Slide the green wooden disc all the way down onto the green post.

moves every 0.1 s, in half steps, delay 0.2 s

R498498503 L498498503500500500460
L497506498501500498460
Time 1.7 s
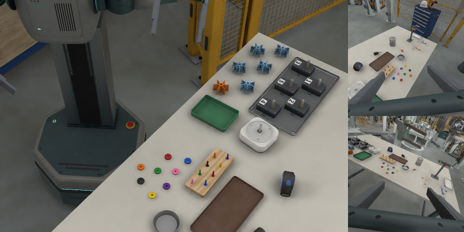C549 R375759488578550462465485408128e278791542 L503733533486563424403476498128e560744628

L495522490504500498460
L490550475508498498460
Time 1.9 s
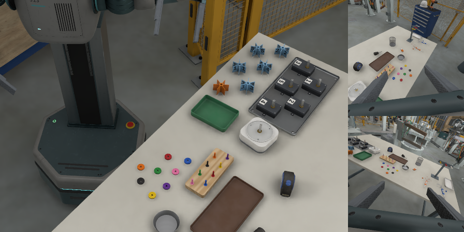C549 R375759488578550462465485408128e278791542 L503733533486564424403475498095e560744628

L486578458514496497471
L483600449518496497500
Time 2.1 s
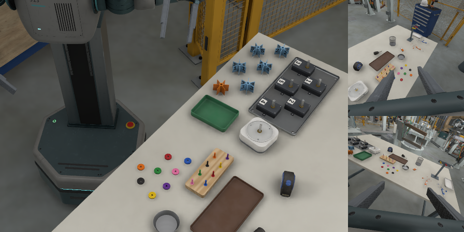C549 R375759488578550462465485408128e278791542 L503735531486565425403476497057e560744628

L481610443519496496500
L481614443520494494500
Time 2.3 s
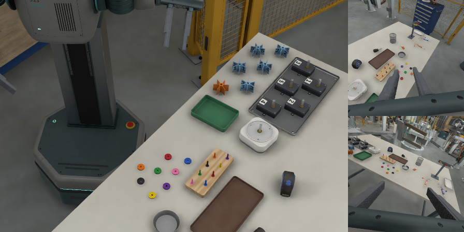C549 R375759488578550462465485408128e278791542 L502742528488568428403477495042e560744626

L482614446520494494500
L482612446520494494500
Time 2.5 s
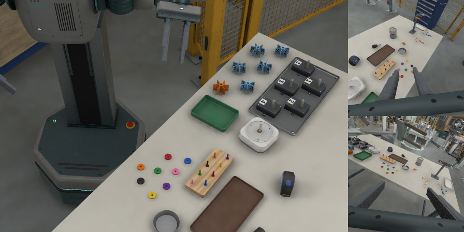C549 R375759488578550462465485408128e278791542 L500752522489572432403478493042e561744622

L482612446520496494500
L482610446519496493500
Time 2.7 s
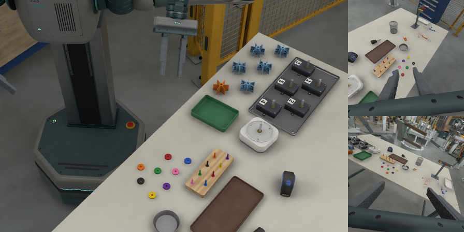C549 R375759488578550462465485408128e278791542 L499762518492576436402481490042e561745615

L481608448519496493500
L483608449520494494500
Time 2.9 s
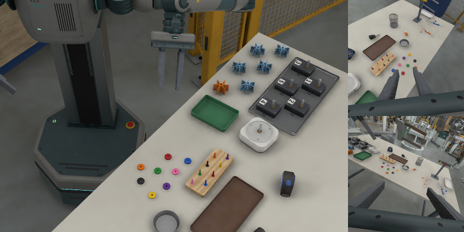C549 R375759488578550462465485408128e278791542 L498771513493580441402483488042e560747608

L483606449519494496500
L481606451519494496500e475550411
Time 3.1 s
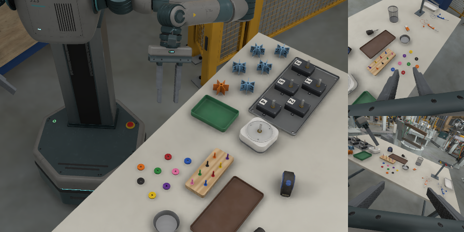C549 R375759488578550462465485408128e278791542 L496780508496584445402485486042e560751600

L481604451520494494500
L481600451519494493500
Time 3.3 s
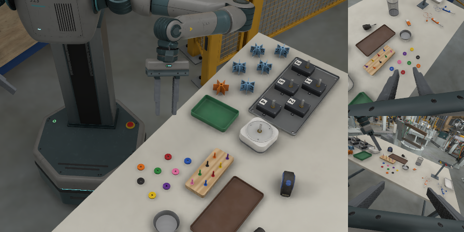C549 R375759488578550462465485408128e278791542 L495790504497587451402487483042e558755592

L480598449519496493500
L480598449519496493500
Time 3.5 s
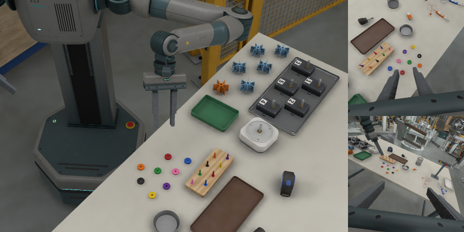C549 R375759488578550462465485408128e278791542 L494799499499590456402490481042e556759585

L480596449520496494500
L480590452519494496500
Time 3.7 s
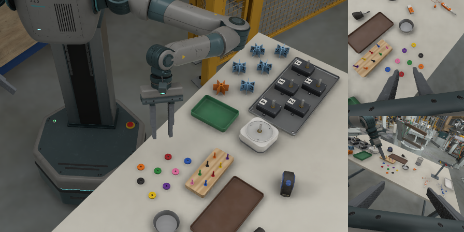C549 R375759488578550462465485408128e278791542 L492807495502592461402493479042e553764578

L481580455517494496500
L485560464512496496500
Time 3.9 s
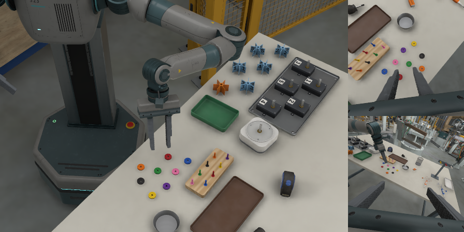C549 R375759488578550462465485408128e278791542 L491816490504594467403496478042e549769571

L489540476508498495500
L492520486
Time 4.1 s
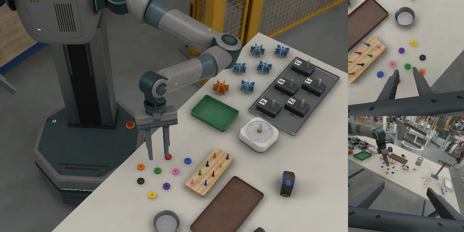C549 R375759488578550462465485408128e278791542 L489822486505596472403498476042e546773566

L497508493501500498500
hold
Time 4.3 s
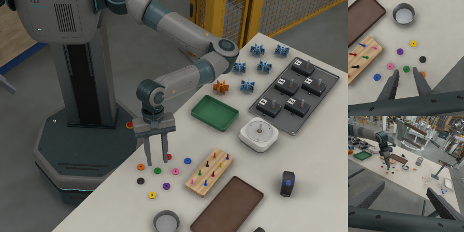C549 R375759488578550462465485408128e278791542 L488826484506596474403500475042e543775562

hold
hold
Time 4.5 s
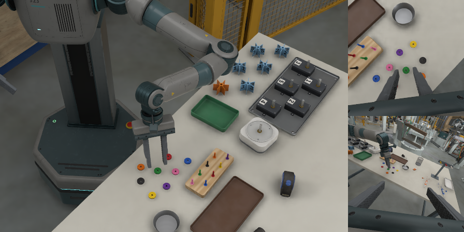C549 R375759488578550462465485408128e278791542 L488827484507597475403500475042e542776561

L499498502
hold
L498496503
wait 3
L499498502
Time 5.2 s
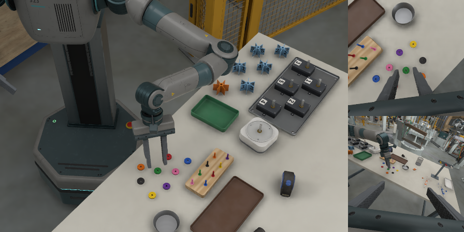C549 R375759488578550462465485408128e278791542 L488827484506597475403500475042e542776561

L499508497
L501520491
L503532488
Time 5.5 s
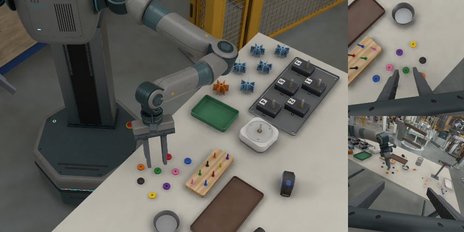C549 R375759488578550462465485408128e278791542 L488827484506597475403500475042e542776561

L504538486500498500500
L503532492
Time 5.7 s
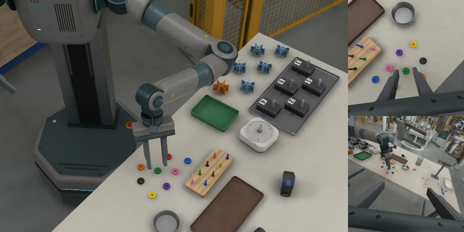C549 R375759488578550462465485408128e278791542 L488829483506597475403500475042e542776561

L500522496
L500512500
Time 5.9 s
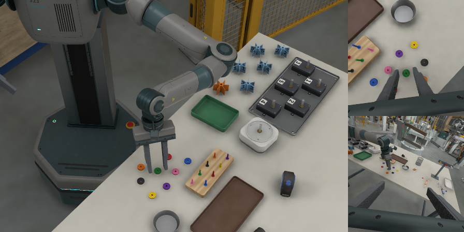C549 R375759488578550462465485408128e278791542 L489832481507597475403500475042e541778561

L499506502
hold
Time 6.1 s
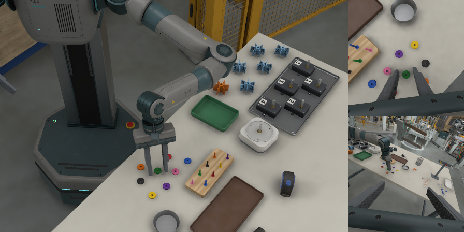C549 R375759488578550462465485408128e278791542 L489834481507597475403500474042e541779561

hold
hold
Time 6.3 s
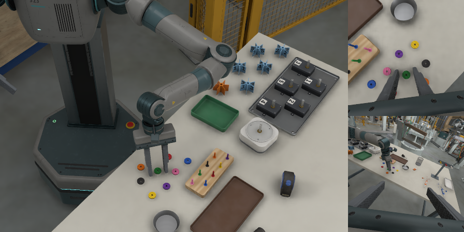C549 R375759488578550462465485408128e278791542 L489835481507597475403500474042e541779561

L499496502500500500477
hold
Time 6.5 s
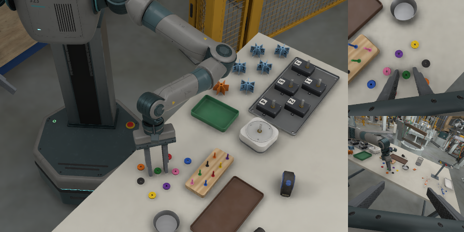C549 R375759488578550462465485408128e278791542 L489835481507597475403500474042e541779561

hold
hold
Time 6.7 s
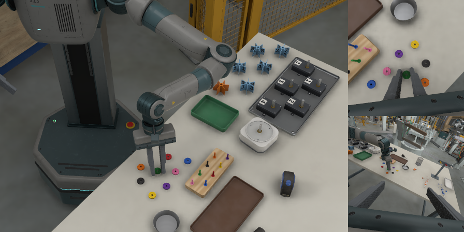C549 R375759488578550462465485408128e278791542 L489835481507597475403500474024e541779561

L499496502
L499486502
L502468501500496500500
L516440501500492500500
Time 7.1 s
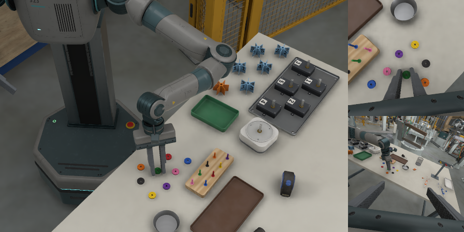C549 R375759488578550462465485408128e278791542 L489835481507597475403500474024e541779561

L533418500500488500500
L562416499500486500500
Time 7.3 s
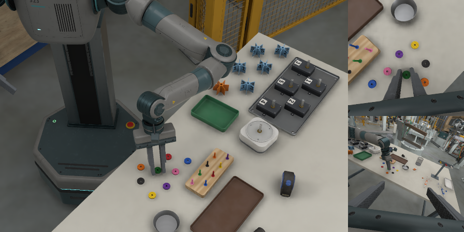C549 R375759488578550462465485408128e278791542 L489833481507597475403500474024e541778561

L587430498500484500500
R499498502 L609456495500482500500
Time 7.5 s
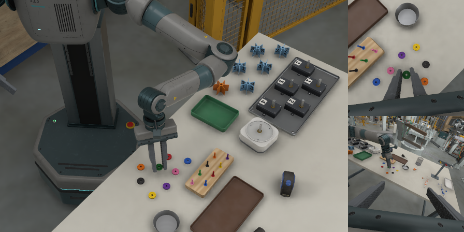C549 R375759488578550462465485408128e278791542 L491827481507597475404500471024e542776561

L616480495500482500500
L610500494500484500500
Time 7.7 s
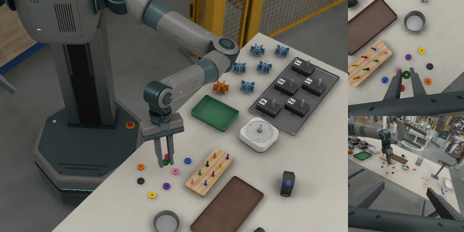C549 R375759488578550462465485408128e278791542 L498821480508597476406500467024e544773562

L595510496498488499500
L568512498499492497500
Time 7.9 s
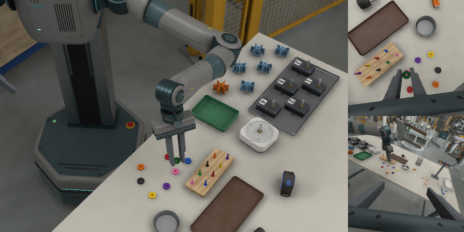C549 R375759488578550462465485408128e278791542 L507818480509597476407500462024e546771566

L543508499499494497500
L522502502
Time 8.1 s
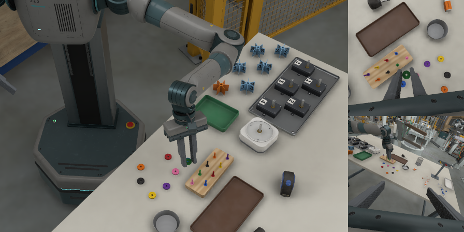C549 R375759488578550462465485408128e278791542 L516819479510597477409499458024e548770569

L511500502
hold
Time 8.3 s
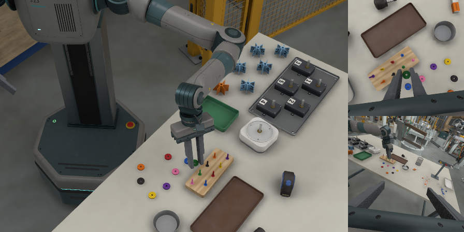C549 R376759488578550462465485408128e278791542 L521820479511597477410500457024e549769571

hold
L499498502
